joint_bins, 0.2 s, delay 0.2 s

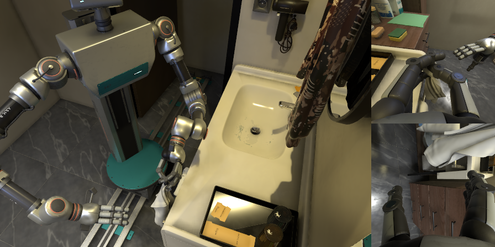R joints 53 73 -93 93 -31 27 103, 540 -341 803, 38 66 -64, 59 36 72, 126, tips 0 -75 145, 23 74 146, 0 74 147, -23 74 146. L joints 33 6 -38 92 -134 46 -109, 609 -141 942, 51 -79 -34, -84 -54 -1, 0, tips 0 -5 138, 23 13 140, 0 -16 152, -23 -7 143. Torso joints 675. Camera 1030 -379 1793, -52 42 -74, 64 77 -1

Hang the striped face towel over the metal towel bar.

164 125 72 147 89 78 165 255 128 128 128 128 128 128 128 128 128 128 128 128 130 129 128 123 133 126 124 0 128 128 128 128 128 128 128 128 128 128 128 128 128
